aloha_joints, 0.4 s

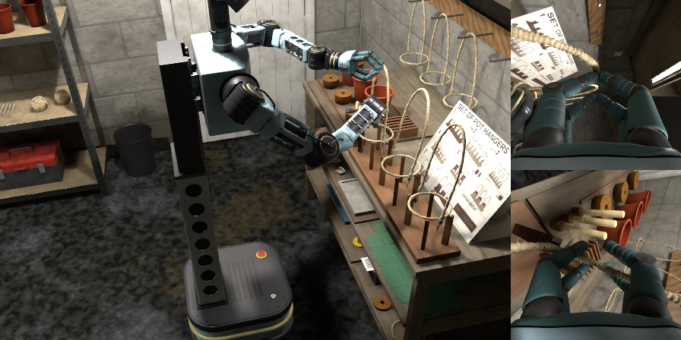R joints 47 13 -53 70 73 -48 -40, 588 80 910, 28 76 -59, 20 55 81, 20, tips 19 -18 131, 19 18 131, -19 18 131, -19 -18 131. L joints 72 45 -83 118 -12 -32 -92, 565 -12 1144, 77 -64 0, 0 0 100, 0, tips 18 9 128, 19 -5 127, -19 -6 128, -19 7 128. Torso joints 722. Base. Camera -102 -1537 1931, 12 80 -59, 98 -19 -7
[1.261, 0.789, -1.449, 2.067, -0.211, -0.564, -1.602, 0.00, 0.018, 0.009, 0.128, 0.019, -0.005, 0.127, -0.019, -0.006, 0.128, -0.019, 0.007, 0.128, 0.819, 0.219, -0.917, 1.224, 1.278, -0.845, -0.690, 0.18, 0.019, -0.018, 0.131, 0.019, 0.018, 0.131, -0.019, 0.018, 0.131, -0.019, -0.018, 0.131, 0.722, 0.000, 0.000, 0.000]

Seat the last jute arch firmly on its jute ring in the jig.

[1.261, 0.780, -1.449, 2.056, -0.212, -0.563, -1.602, 0.13, 0.018, 0.015, 0.131, 0.019, -0.015, 0.131, -0.019, -0.015, 0.131, -0.019, 0.015, 0.131, 0.819, 0.219, -0.917, 1.224, 1.278, -0.845, -0.691, 0.18, 0.019, -0.018, 0.131, 0.019, 0.018, 0.131, -0.019, 0.018, 0.131, -0.019, -0.018, 0.131, 0.722, 0.000, 0.000, 0.000]
